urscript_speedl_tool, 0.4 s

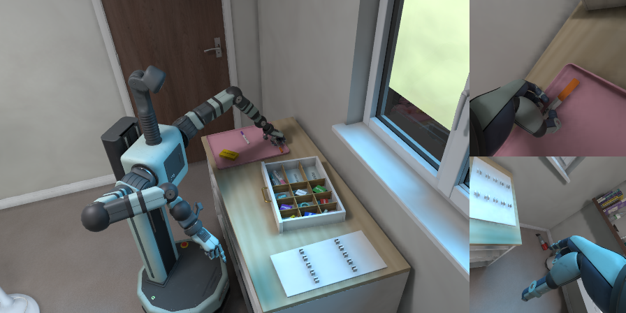R -167 1033 812, 1 100 0, 82 -1 -58, 61, tips 13 -11 103, 12 90 104, 5 37 62, -8 34 55. L 142 1274 1751, 0 100 0, -97 0 -23, 10, tips 14 -23 90, 15 -56 91, 6 -36 62, -8 -34 55. Base. Camera 2025, -5 60 79, 100 9 0

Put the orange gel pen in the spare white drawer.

speedl(in_tool([0.000, 0.000, 0.000, 0.00, 0.00, 0.00]), a=5) # right
rq_move(62) # right
set_thumb([0.000, 0.000, 0.000]) # right
set_index([0.000, 0.000, 0.000]) # right
set_middle([0.000, 0.000, 0.000]) # right
set_ring([0.000, 0.000, 0.000]) # right
speedl(in_tool([0.001, 0.001, 0.026, 0.00, 0.00, 0.00]), a=5) # left
rq_move(247) # left
set_thumb([0.000, -0.013, 0.000]) # left
set_index([0.000, 0.013, 0.000]) # left
set_middle([0.000, 0.000, 0.000]) # left
set_ring([0.000, 0.000, 0.000]) # left
set_base([0.000, 0.000, 0.000])
